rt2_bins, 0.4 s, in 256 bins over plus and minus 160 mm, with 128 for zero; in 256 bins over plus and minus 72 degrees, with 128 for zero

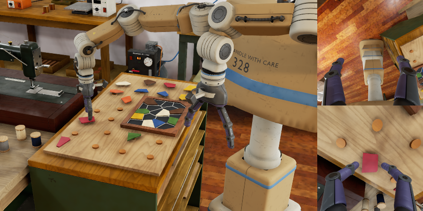R 257 -680 54, 0 -1 -100, 44 90 -1, 54, tips 0 -36 146, 0 35 147. L 346 18 304, 0 0 -100, 0 -100 0, 126, tips 0 75 146, 0 -74 147. Base. Camera 1090 588 853, -62 -64 -45, -72 69 1

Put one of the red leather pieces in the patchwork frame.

0 128 128 115 128 128 127 145 128 128 128 128 128 128 128 128 128 128 128 128 0 128 128 128 128 128 128 128 128 128
